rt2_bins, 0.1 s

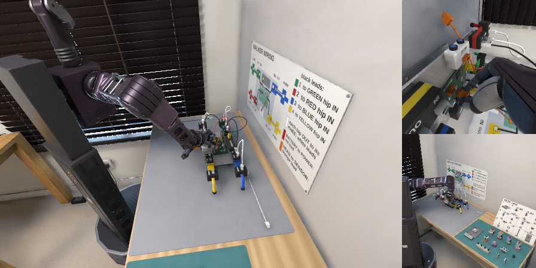R 279 -492 103, 47 -59 -66, 75 66 -5, 5, tips 14 27 105, 13 52 106, 6 38 53, -8 36 47, -18 35 42. Base. Camera -259 -829 646, 64 49 -60, 56 -82 -8

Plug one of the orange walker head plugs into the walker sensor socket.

0 129 129 126 123 129 129 255 128 128 128 128 128 128 128 128 128 128 128 128 128 128 128 128 128 128
